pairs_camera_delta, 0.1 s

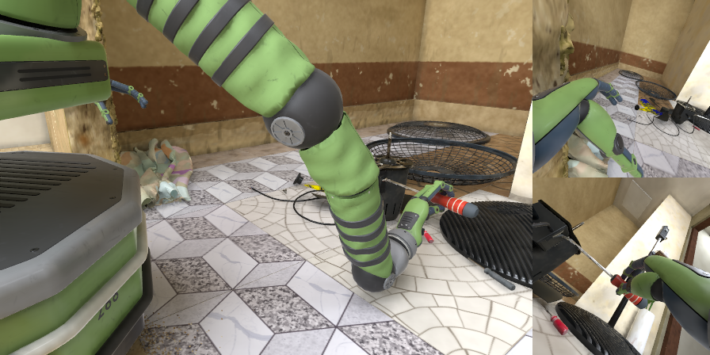R 395 96 802, 82 12 56, 17 -99 -3, 19, tips 21 68 140, 23 103 143, 6 100 145. L -391 -185 991, 75 66 6, -39 52 -76, 118, tips 15 27 141, 23 -110 144, 6 -110 144. Camera 452, 0 -95 -33

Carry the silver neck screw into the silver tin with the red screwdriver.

R: position x=+1 y=+0 z=-1 grip=-15 thumb thumb_x=+3 thumb_y=+22 thumb_z=-11 index index_x=+0 index_y=-13 index_z=+1 middle middle_x=+0 middle_y=-13 middle_z=-1 | L: position x=+0 y=+0 z=+0
